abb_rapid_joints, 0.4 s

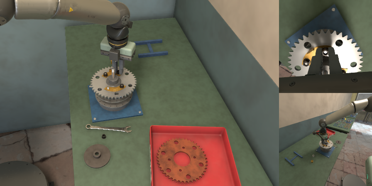R joints 27 46 49 91 -38 61 -28, 600 54 124, 0 0 -100, 87 -49 0, 11. Torso joints 536. Camera 487 -669 777, 18 66 -73, 97 -22 4
MoveAbsJ [26.7,45.5,48.9,91.2,-38.0,61.1,-28.0], vmax, fine, tool0;
g_MoveTo 11.0;
Set_torso [536.3];

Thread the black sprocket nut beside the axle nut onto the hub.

MoveAbsJ [20.0,41.1,37.6,91.1,-28.4,57.6,16.5], vmax, fine, tool0;
g_MoveTo 0.3;
Set_torso [534.1];
